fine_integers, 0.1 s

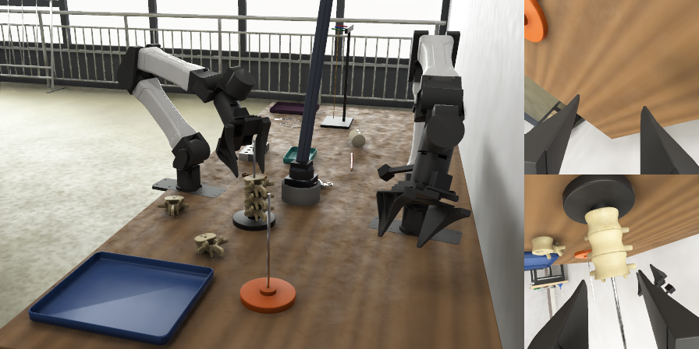R 161 -69 118, 53 66 -53, -78 63 0, 63. L 331 313 110, 49 -6 -87, -49 81 -33, 75. Camera 1216 448 538, -85 -39 -34, -42 91 1
16117,-6948,11774,-9400,19663,5225,6300,33143,31289,11004,-8072,25373,-2933,7500

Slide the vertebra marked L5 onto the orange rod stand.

16263,-6698,11660,-9395,19697,5251,6310,33144,31288,11005,-8071,25373,-2934,7500
